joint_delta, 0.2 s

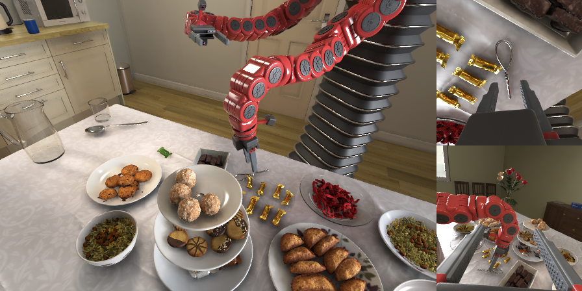R joints 59 18 -31 8 56 -34 99, 621 17 1136, -3 100 -7, 100 3 3, 80. L joints -24 17 24 9 25 -38 -13, 564 264 802, -27 -2 -96, 2 -100 2, 35. Torso joints 713. Camera 873 759 1298, -28 -75 -59, -94 34 3

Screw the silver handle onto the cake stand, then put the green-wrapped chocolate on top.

L547534448465354510467500
